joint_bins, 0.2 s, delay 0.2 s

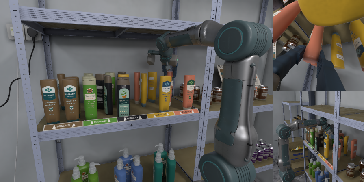R joints -7 -4 95 -31 58 53, 558 -46 1227, 57 -38 -73, 59 81 4, 38. Torso joints 43. Base. Camera -295 415 1333, 93 -29 -22, -29 -96 1

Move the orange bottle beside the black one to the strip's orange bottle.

129 138 117 118 146 152 83 128 128 128 128
